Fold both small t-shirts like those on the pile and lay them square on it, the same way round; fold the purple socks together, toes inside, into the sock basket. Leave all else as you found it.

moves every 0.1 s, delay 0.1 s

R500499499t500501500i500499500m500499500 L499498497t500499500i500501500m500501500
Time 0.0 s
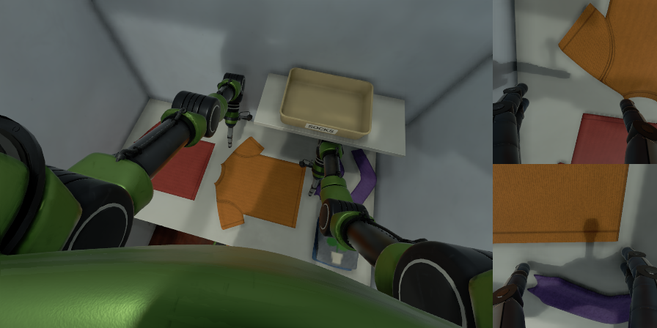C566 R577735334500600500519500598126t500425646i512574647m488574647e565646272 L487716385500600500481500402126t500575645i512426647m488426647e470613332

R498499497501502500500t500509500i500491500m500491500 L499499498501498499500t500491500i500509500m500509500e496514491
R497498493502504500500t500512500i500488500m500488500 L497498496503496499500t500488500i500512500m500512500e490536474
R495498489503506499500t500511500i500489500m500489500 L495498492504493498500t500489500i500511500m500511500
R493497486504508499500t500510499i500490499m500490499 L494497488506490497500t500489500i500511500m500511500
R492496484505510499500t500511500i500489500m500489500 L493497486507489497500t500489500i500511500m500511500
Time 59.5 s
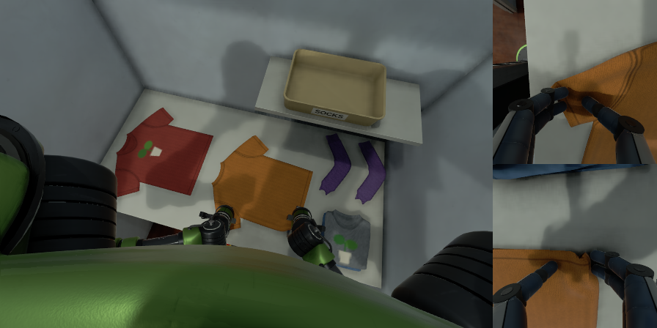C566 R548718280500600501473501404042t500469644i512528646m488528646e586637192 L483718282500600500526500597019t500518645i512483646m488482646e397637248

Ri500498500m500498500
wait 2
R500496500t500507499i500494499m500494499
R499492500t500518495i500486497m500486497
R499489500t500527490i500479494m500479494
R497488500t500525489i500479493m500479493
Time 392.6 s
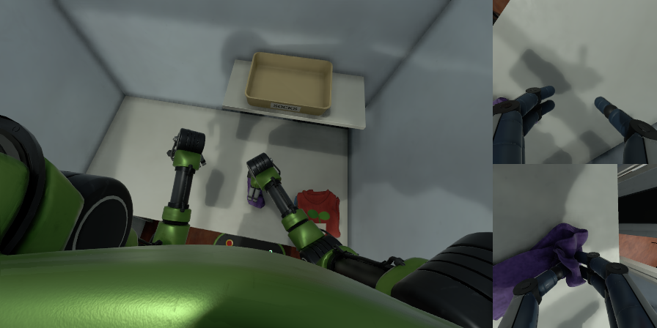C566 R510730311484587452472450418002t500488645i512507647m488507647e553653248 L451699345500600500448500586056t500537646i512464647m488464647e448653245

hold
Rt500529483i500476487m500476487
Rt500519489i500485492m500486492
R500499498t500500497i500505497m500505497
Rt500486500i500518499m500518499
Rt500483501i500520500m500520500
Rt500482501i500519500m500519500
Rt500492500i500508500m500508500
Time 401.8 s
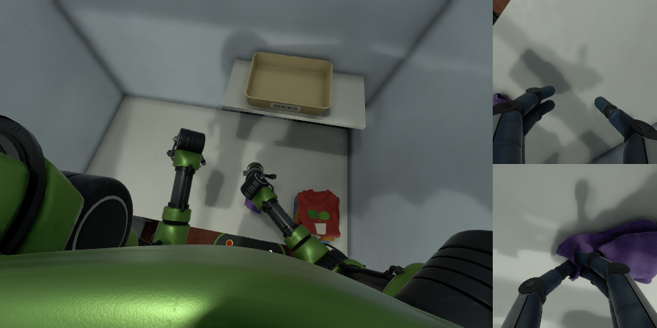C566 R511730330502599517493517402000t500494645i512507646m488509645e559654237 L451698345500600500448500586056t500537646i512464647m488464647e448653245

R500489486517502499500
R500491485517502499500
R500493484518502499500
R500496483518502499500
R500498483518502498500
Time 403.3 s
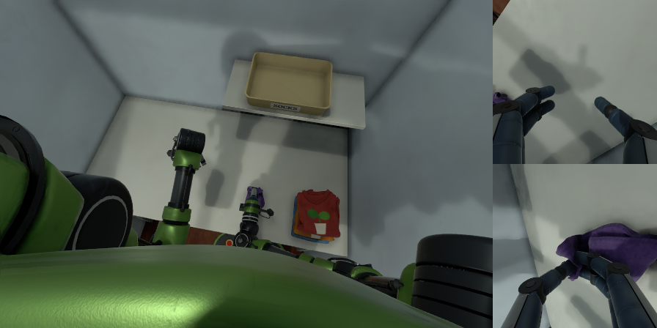C566 R510727314512567573490574433000t500494645i512507646m488509645e568653233 L451699345500600500448500586056t500537646i512464647m488464647e448653245

R499503493
hold
hold
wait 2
R500501497
R499501494
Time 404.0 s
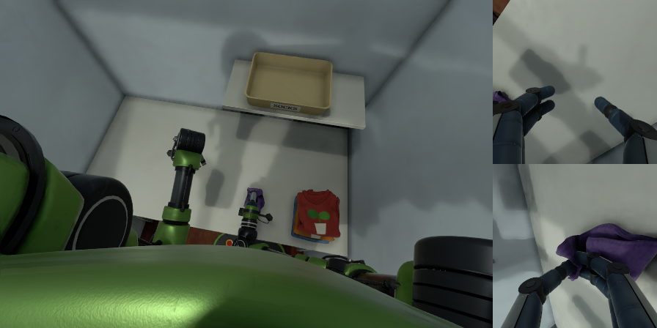C566 R510728312513562577489579439000t500494645i512507646m488509645e564654235 L451699345500600500448500586056t500537646i512464647m488464647e448653245

R499501492
R499501491
hold
hold
R500500498
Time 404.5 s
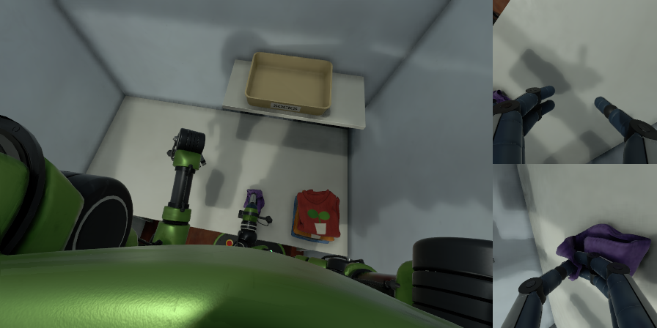C566 R510728309513562577490579439000t500494645i512507646m488509645e564654235 L451699345500600500448500586056t500537646i512464647m488464647e448653245

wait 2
Rt500524485i500480490m500482492
R500499500t500510493i500493495m500493496
Rt500492499i500507499m500506500
Rt500486500i500513500m500511501
Rt500484501i500514501m500512502
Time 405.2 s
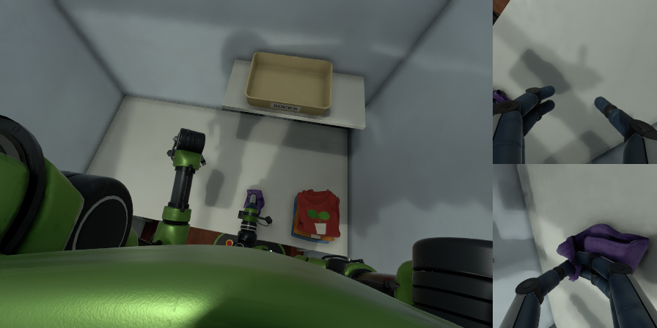C566 R510728309513562577489578439008t500488644i512512645m488513645e564654235 L451699345500600500448500586056t500537646i512464647m488464647e448653245

Ri500510501
Rt500496501i500503501m500503501
hold
R500499499t500502500m500499500
R500498500t500501500
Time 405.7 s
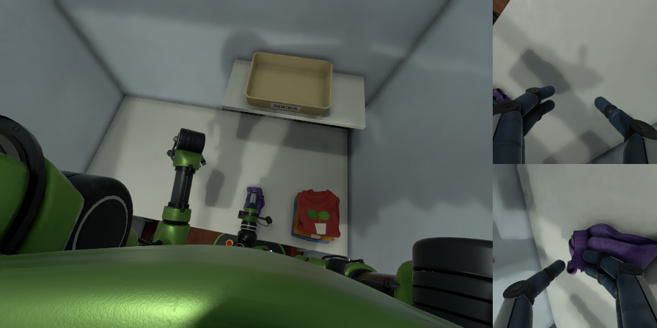C566 R510728309513562577490578439026t500478646i512520647m488521647e564654235 L451699345500600500448500586056t500537646i512464647m488464647e448653245

R500497501
R501497502
R501497502
R501496502
R500496502
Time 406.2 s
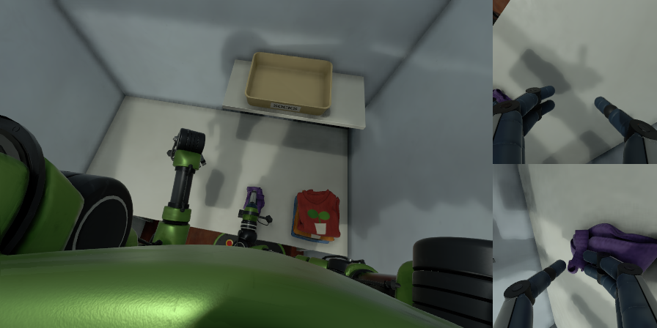C566 R510727310513562577490578439025t500479646i512520647m488520647e565654235 L451699345500600500448500586056t500537646i512464647m488464647e448653245

R500496501
hold
R500498497
R499499494
R499499491499500500500
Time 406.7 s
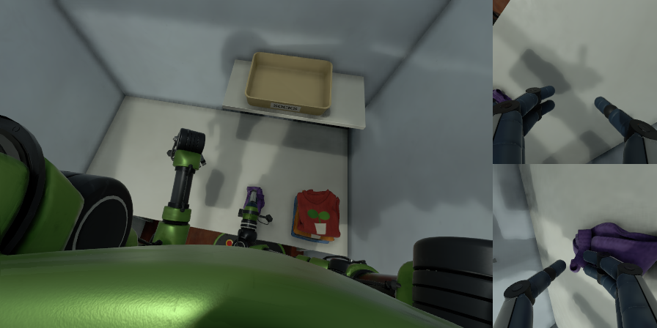C566 R510726310513562577489578439025t500479646i512520647m488520647e566653235 L451699345500600500448500586056t500537646i512464647m488464647e448653245

R498499488498500500500
R498498486496500501500
R498496485494500501500
R498494484493500501500
R497491485491500501500
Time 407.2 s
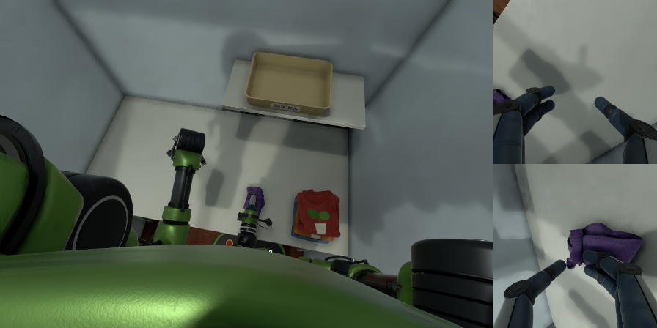C566 R509725305513566574489575434025t500479646i512520647m488520647e569653235 L451699345500600500448500586056t500537646i512464647m488464647e448653245

R497488486490500502500
R498485488488500502500
R499482491487500503500
R499483494488500502500
R500488497
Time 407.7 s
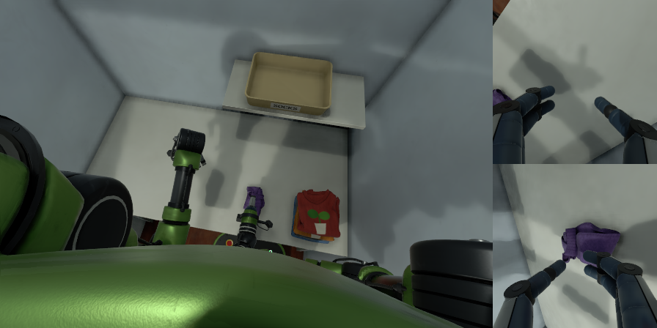C566 R508720300511578562487563423025t500479646i512520647m488520647e575652233 L451699345500600500448500586056t500537646i512464647m488464647e448653245

hold
hold
hold
hold
R501498502496500501500t500492500i500508500m500508500
R501495505492500501500t500487500i500513500m500513500
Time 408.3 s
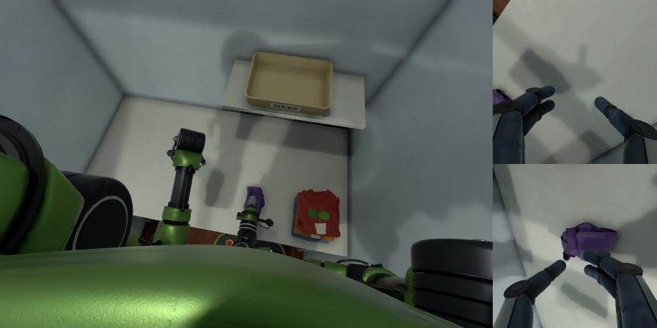C566 R508719300510580559486560421027t500477646i512521647m488521647e577652232 L451699345500600500448500586056t500537646i512464647m488464647e448653245

R502493508488500502500
R503492510485501503500
R504492511483501503500
R504491512481501504500
R504492513480501504500
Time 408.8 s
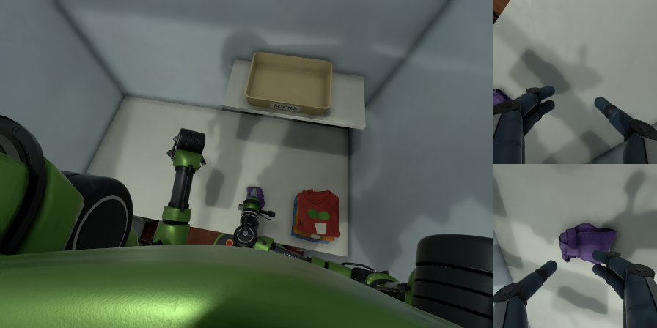C566 R509716304508591540484541410050t500466646i512533647m488533647e577652228 L451699345500600500448500586056t500537646i512464647m488464647e448653245

R503493514479500504500
R504496515478500504500
R504497516478500504500
R504499516478500505500
R503500515478500504500
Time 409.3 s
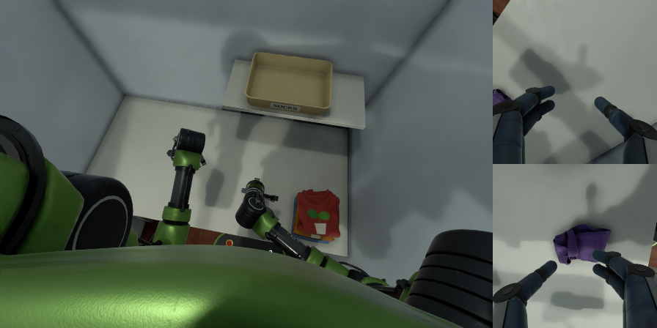C566 R511715309502599511482511402050t500466646i512533647m488533647e569653228 L451699345500600500448500586056t500537646i512464647m488464647e448653245

R503502515478500504500
R503503514479500504500
R503504513481500504500
R503504512482500504500
R503505510484500503500
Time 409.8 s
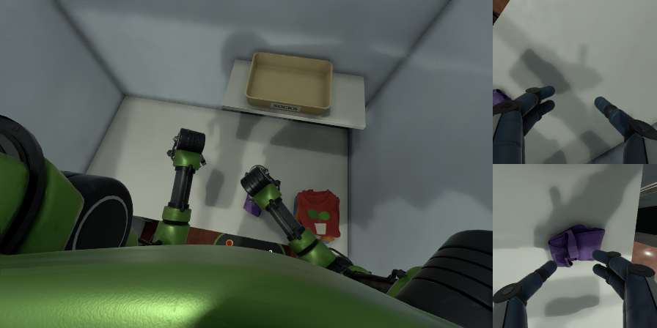C566 R512717314497598482482481403050t500466646i512533647m488533647e559654236 L451699345500600500448500586056t500537646i512464647m488464647e448653245

R503505509487500502500
R502503505492500501500
R501501502496500501500
hold
hold
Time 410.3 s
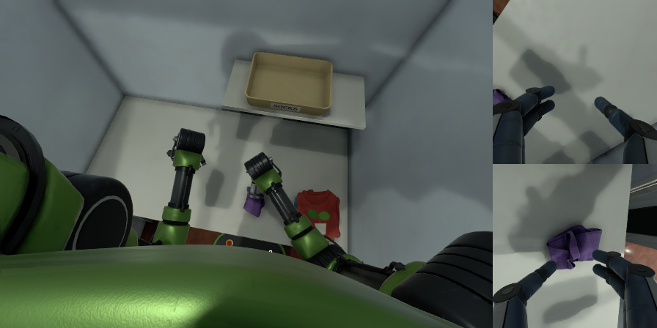C566 R512718317494595470482469407050t500466646i512533647m488533647e555654242 L451699345500600500448500586056t500537646i512464647m488464647e448653245

hold
R498506498
R495513496
R493521493
R492524492
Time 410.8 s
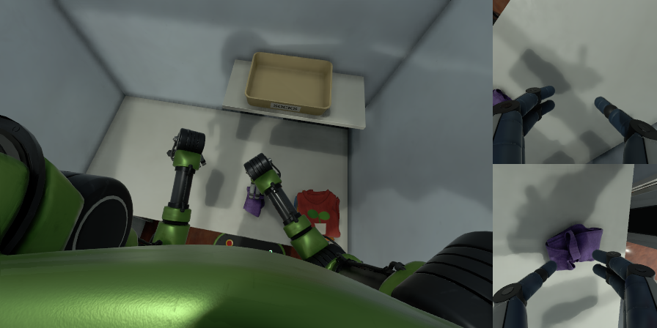C566 R511721316494595470482469407050t500466646i512533647m488533647e555654242 L451699345500600500448500586056t500537646i512464647m488464647e448653245

R494523491
R496519492500500500500
R498513494
R499508496
hold
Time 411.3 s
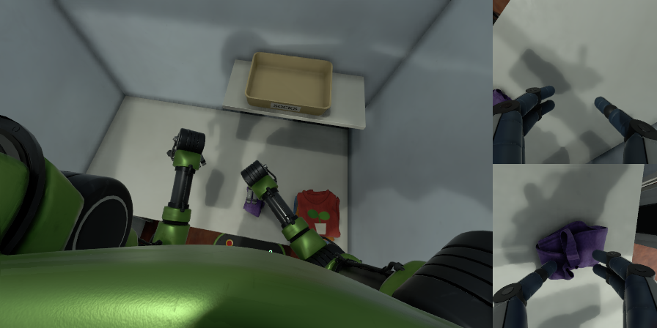C566 R509729313494595470483469407050t500466646i512533647m488533647e555654243 L451699345500600500448500586056t500537646i512464647m488464647e448653245

hold
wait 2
Rt500505500i500495500m500494500
hold
R500500498t500505500i500494500
Rt500505500i500494500m500494500
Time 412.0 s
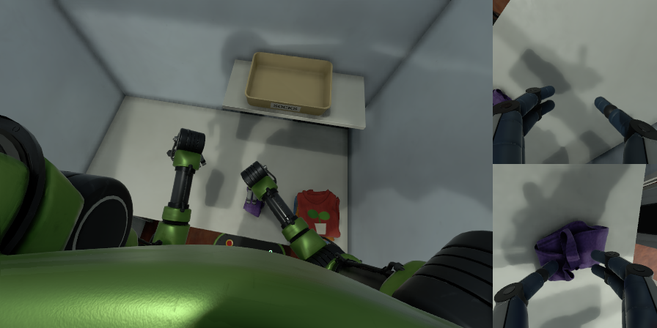C566 R509729313494595470482469407043t500469646i512529647m488529647e555654242 L451699345500600500448500586056t500537646i512464647m488464647e448653245

Rt500505500i500494500m500494500
R500499499t500505500i500494500m500494500
Rt500505500i500494500m500494500
Rt500505500i500494500m500494500
Rt500505500i500494500m500494500
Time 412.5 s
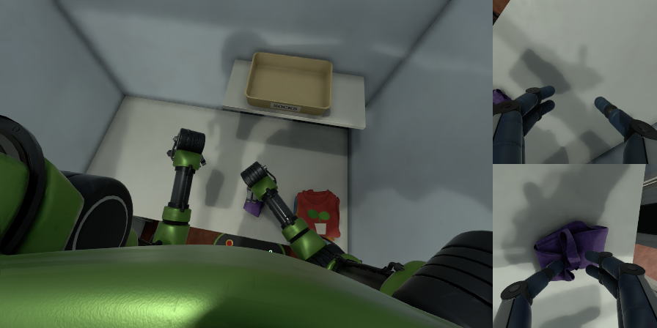C566 R509729313494595470482469407027t500476646i512521647m488521647e555654242 L451699345500600500448500586056t500537646i512464647m488464647e448653245

Rt500505500i500494500m500494500
Rt500505500i500494500m500494500
Rt500505500i500494500m500494500
Rt500505500i500494500m500494500
Rt500505500i500494500m500494500
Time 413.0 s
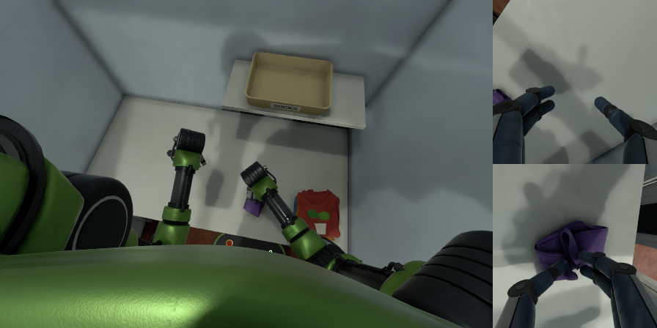C566 R509729313494595470482469407012t500484646i512512647m488512647e555654242 L451699345500600500448500586056t500537646i512464647m488464647e448653245

Rt500505500i500494500m500494500
Rt500505500i500494500m500494500
Rt500506500i500494500m500494500
Rt500506499i500493499m500493499
Rt500506499m500495499
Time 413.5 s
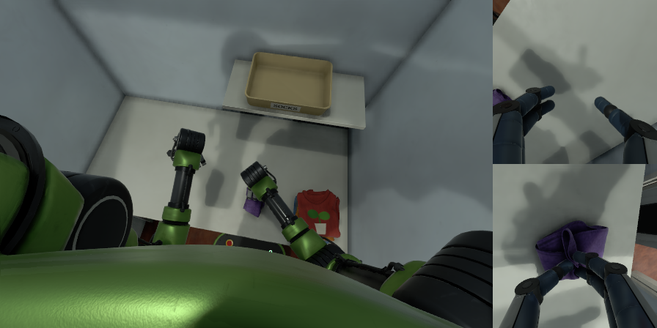C566 R509729313494595470482469407000t500491646i512505648m488505648e555654242 L451699345500600500448500586056t500537646i512464647m488464647e448653245

Rt500505499
Rt500512494i500490495m500489495
Rt500523487i500481490m500481490
Rt500530480i500475485m500474485
Rt500529481
Rt500528482m500477486
R500500498
R500501497
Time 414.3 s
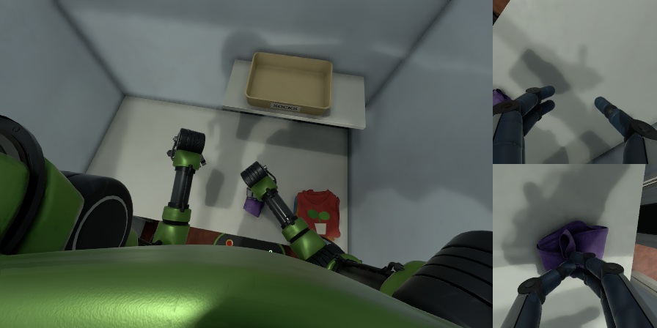C566 R509729313494595470482469407000t500494645i512502647m488501647e555654242 L451699345500600500448500586056t500537646i512464647m488464647e448653245

R500501496
R500501496
R500501496
R499501496
R499501496
